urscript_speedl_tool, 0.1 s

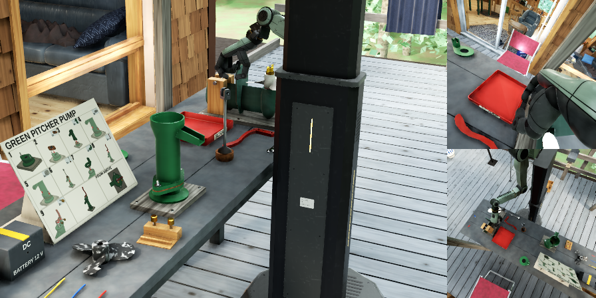R 39 783 2549, -4 98 -19, -90 5 42, 12, tips 22 35 128, 23 78 130, 8 53 90, -13 48 79. Base. Camera 1761, 0 38 92, 100 -1 0

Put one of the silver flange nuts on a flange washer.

speedl(in_tool([-0.145, -0.053, -0.175, -0.03, 0.04, 0.16]), a=5)
rq_move(230)
set_thumb([0.000, 0.000, 0.000])
set_index([0.000, 0.000, 0.000])
set_middle([0.000, 0.000, 0.000])
set_ring([0.000, 0.000, 0.000])
set_base([0.000, 0.000, 0.00])
